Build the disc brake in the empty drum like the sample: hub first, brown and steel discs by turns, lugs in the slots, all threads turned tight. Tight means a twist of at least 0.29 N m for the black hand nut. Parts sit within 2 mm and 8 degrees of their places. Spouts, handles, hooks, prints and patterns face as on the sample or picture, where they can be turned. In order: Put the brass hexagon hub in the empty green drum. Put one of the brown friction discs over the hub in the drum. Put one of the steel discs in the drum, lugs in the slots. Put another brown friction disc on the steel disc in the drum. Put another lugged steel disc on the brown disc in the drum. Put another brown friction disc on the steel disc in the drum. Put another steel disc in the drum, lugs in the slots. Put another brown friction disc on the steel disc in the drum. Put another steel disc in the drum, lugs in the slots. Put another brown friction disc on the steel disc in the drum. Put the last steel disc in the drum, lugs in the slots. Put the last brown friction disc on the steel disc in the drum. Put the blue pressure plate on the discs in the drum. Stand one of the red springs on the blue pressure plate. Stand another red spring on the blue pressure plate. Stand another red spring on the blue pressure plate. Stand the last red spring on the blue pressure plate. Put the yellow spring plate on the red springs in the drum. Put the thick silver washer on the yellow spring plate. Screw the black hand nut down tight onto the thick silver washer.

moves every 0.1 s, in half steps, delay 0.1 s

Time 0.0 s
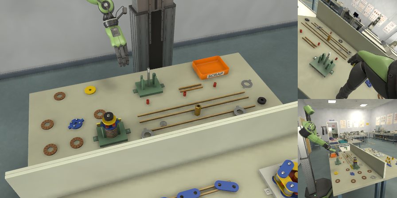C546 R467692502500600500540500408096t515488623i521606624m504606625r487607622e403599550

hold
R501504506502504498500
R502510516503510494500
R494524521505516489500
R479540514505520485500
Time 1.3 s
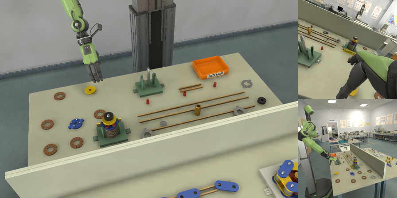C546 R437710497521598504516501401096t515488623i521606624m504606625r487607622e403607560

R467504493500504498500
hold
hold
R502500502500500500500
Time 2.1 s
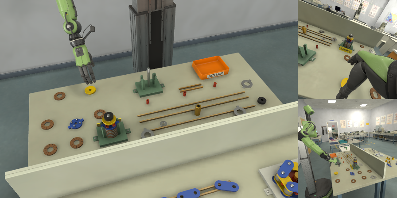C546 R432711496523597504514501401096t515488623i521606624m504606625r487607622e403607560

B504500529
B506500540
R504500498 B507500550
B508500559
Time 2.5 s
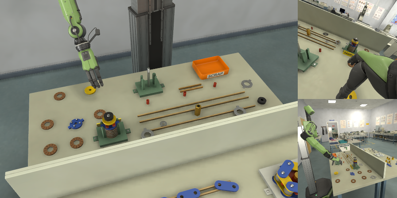C546 R442711487523597506522501402096t515488623i521606624m504606625r487607622e407607551

R502498500 B509501567
R502498500 B510501573
B511501578
B512501582
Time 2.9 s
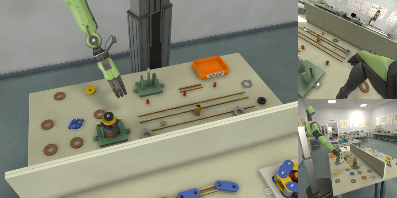C546 R469711472521597510541501409096t515488623i521606624m504606625r487607622e421607529

B512501584
B512501584
B512501583
B511501581
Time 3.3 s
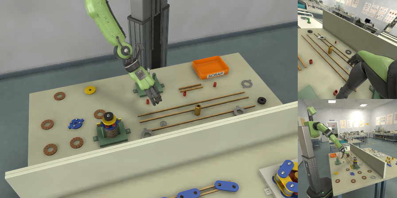C546 R504711460518597515561501421096t515488623i521606624m504606625r487607622e444607505

B510501577
B510501570
B509501562
B508501554
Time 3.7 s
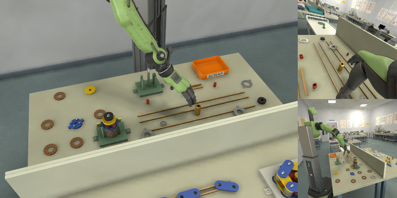C546 R538711458514597518577501436096t515488623i521606624m504606625r487607622e470607488

B506500544
R498500500 B505500534
B503500523
B502500512
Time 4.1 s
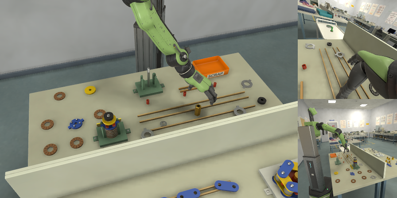C546 R556711459512597520584501445096t515488623i521606624m504606625r487607622e488607480

R498500500
hold
R498500500
hold
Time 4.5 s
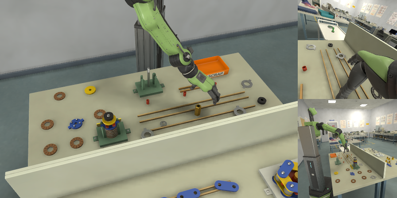C546 R558711459512597520584501446096t515488623i521606624m504606625r487607622e491607479

hold
hold
Rm500497500
Ri498500500m500480498r500487501
Ri496500500m500453483r500460494
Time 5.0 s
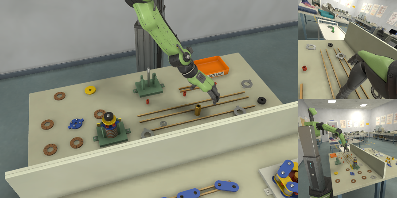C546 R558711459512597520584501446096t515488623i521606624m504604625r487606622e491607480

Ri495500500m502445459r502439468
Rm503462454r503450451
Ri498500500m502485468r503477453
hold
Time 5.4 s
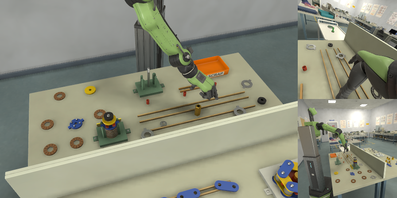C546 R558711459512597520584501446072t515488623i516604624m506545582r490541582e491607480

Rr500500491
Rt500501500i500498500m500500499
R493502491500502500500t500510501i500490501
R484506477502506498500t500513501i500487501
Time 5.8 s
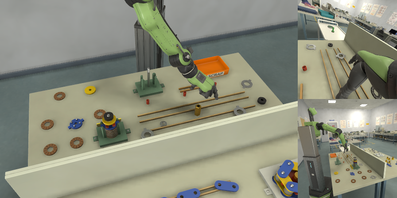C546 R558711459512597520584501446070t515489623i516603624m506543575r490540566e491607480

R472510465504510498500t500515501i500485501
R464510457504512496500t500513500i500486500
R466508461504510496500t500513500i500487500
R473506470502508498500t500513500i500488500
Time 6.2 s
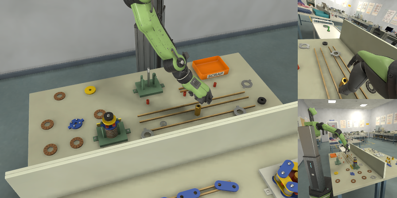C546 R552713452515596521581500441042t515507624i516584625m506544575r490540566e490609481

R484504483502506500500t500512500i500495500
Rt500504500i500495500
R500500500500500500500t500502500
Rt500498500i499500500
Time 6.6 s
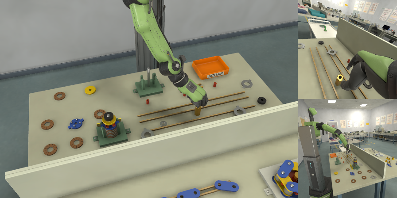C546 R549713449517596522578500438026t515518624i516575625m506544575r490540566e489610482

Rt500505499i500495499m500500499r500500499
Rt500501500i499500500
Rt500508499i500492499m500500499r500500499
Rt500500501i500500501m500500501r500500501
Ri500501500m500500501r500500501
R502506504500508500500
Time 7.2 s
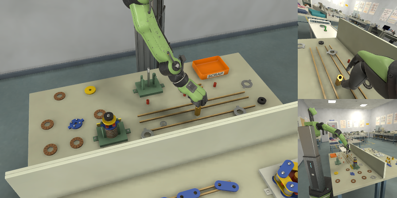C546 R549713449517596522579500438019t515523624i515570625m506543574r490540566e489610482

R507514507502518500500t500499500i500501500
R509520511502528502500
R511522513500534504500
R509528513498534502500
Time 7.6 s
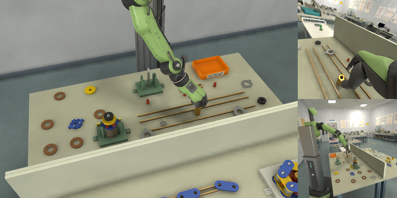C546 R550716450519596521571501430023t515520625i515573625m506543574r490540566e488613484

R507532509498530500500
R502532504498522498500
R500528502500514498500
R500518500500508498500
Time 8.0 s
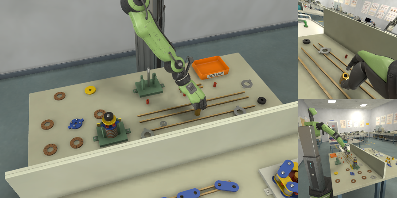C546 R552722452522596515555501417023t515520625i515573625m506543574r490540566e486621490

R500508500
hold
hold
Rt500503500i500499500
Rt500506500i500495500
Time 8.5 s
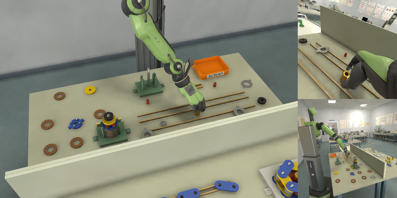C546 R552724452524596515552500415023t515520625i515573625m506543574r490540566e486624492

Rt500506500
Rt500506500i500495500
Rt500505500i500495500
Rt500505500i500495500
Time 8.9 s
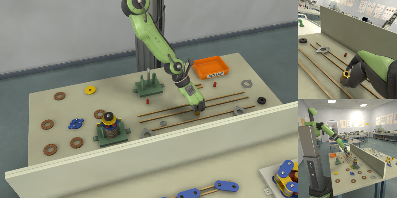C546 R552724452524596514552500415014t515527625i515568625m506543574r490540566e486624492

Rt500505500i500495500
Rt500502499i500498499
Rt500509497i501491497m500500498r500500498
Rt501517494i502484494m500500497r500500497
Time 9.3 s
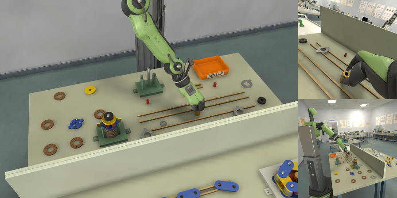C546 R552724452524596514552500415010t515529625i515565625m506543574r490540566e486624492

Rt502520493i503481493m500500497r500500497
Rm500500497r500500497
Rm500500497r500500497
Rm500500497r500500497
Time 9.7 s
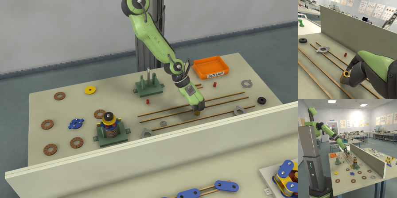C546 R552724452524596515552500415008t515531624i515564625m506544571r490540562e486624492

Ri503481494m500500497r500500497
hold
Rm500500497r500501497
hold
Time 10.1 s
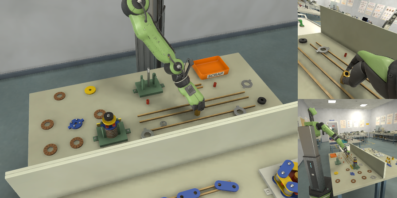C546 R552724452524596514552500415008t515531624i515564625m507544567r490540559e486624492

Rm500500497r500501498
R500494500500496500500
R500484500500492502500m500501498r500501499
R502476500500486502500
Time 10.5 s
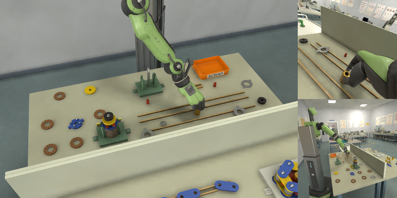C546 R552724452523596515554500416008t515531624i515564625m507544564r490541557e486624492

R502474502500480500500
R504470502500472498500
R509466505500466498500
R532474523496474498500
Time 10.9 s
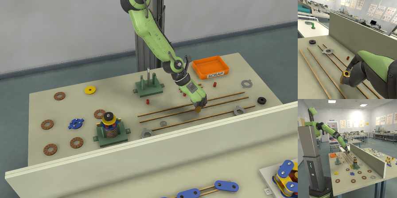C546 R552718452521596518566500425008t515531624i515564625m507545563r490542556e487617487

R561488548492490497500
R583492568490506497500
R588486576492512497500
R588476576494514497500
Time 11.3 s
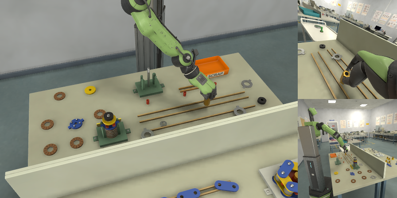C546 R565716462521597514570495429008t515531624i515564625m507545563r490542556e487619487

R583468572494514497500
R581458572496512498500
R573448571498512498500
R565440572498510500500
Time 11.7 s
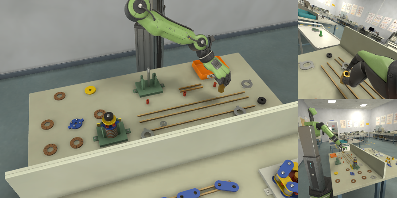C546 R582709476523597509563492423008t515531624i515564625m507545563r490542556e488631496

R559432573500510500500
R549430570502508500500
R538430563502508502500
R525442550502506502500
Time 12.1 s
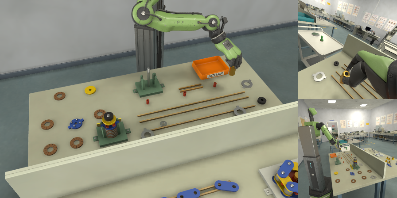C546 R594695490524597507558492419008t515531624i515564625m507545563r490542556e492642505

R516458537
R506478522502502500500
R503490510
hold
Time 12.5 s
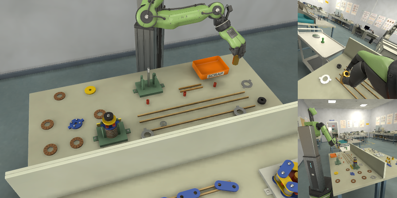C546 R597687497523597508556493417008t515531624i515564625m507545563r490542556e497648510

hold
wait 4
R500500502
hold
hold
